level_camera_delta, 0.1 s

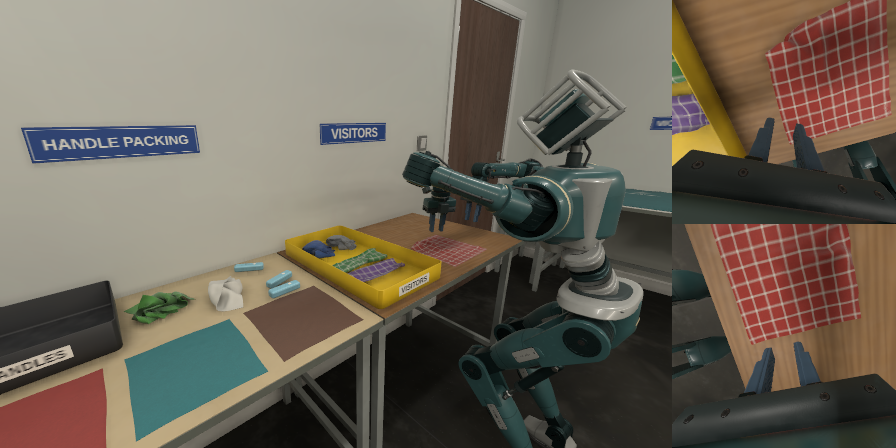R 579 386 1262, -12 99 -8, -61 -1 79, 28. L 383 381 1123, -1 100 8, 99 0 14, 28. Base. Camera 1287, -1 30 95, 100 2 0

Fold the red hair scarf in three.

R488505514500500500500 L493505515501516500500 B500500500
